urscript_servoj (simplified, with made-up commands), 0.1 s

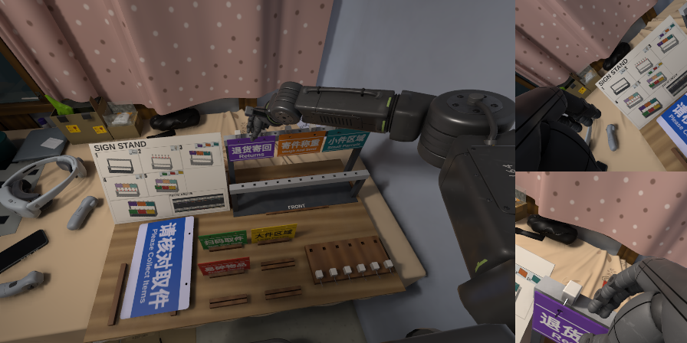R joints 88 31 -102 81 63 -41 73, 650 -67 366, 0 34 -94, 100 0 0, 21, tips 12 24 105, 20 55 105, 6 60 107, -8 34 55, -18 33 50. L joints 72 135 -45 141 114 -64 15, 267 386 582, 0 0 -100, -100 0 0, 81, tips 13 10 103, 18 -89 104, 3 -90 105, -11 -90 102, -24 -88 86. Torso joints 915. Base. Head -8 50. Camera 130 -9 821, 63 -9 -77, -14 -99 0
right: servoj([1.5290, 0.5336, -1.7863, 1.4190, 1.0984, -0.7143, 1.2709])
right: rq_move(188)
right: set_thumb([0.012, 0.024, 0.105])
right: set_index([0.020, 0.055, 0.105])
right: set_middle([0.006, 0.060, 0.107])
right: set_ring([-0.008, 0.034, 0.055])
right: set_little([-0.018, 0.033, 0.050])
left: servoj([1.2646, 2.3527, -0.7856, 2.4615, 1.9875, -1.1085, 0.2701])
left: rq_move(0)
left: set_thumb([0.013, 0.010, 0.103])
left: set_index([0.018, -0.089, 0.104])
left: set_middle([0.003, -0.090, 0.105])
left: set_ring([-0.011, -0.090, 0.102])
left: set_little([-0.024, -0.088, 0.086])
set_torso([0.915])
set_base([0.000, 0.000, 0.0000])
set_head([-0.1408, 0.8728])

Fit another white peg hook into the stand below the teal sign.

right: servoj([1.5397, 0.6030, -1.7968, 1.5894, 1.0014, -0.7607, 1.3988])
right: rq_move(191)
right: set_thumb([0.012, 0.023, 0.105])
right: set_middle([0.006, 0.057, 0.106])
right: set_little([-0.017, 0.033, 0.049])
left: servoj([1.2618, 2.3504, -0.7896, 2.4627, 1.9814, -1.1044, 0.2724])
set_torso([0.916])
set_base([0.000, 0.000, -0.0001])
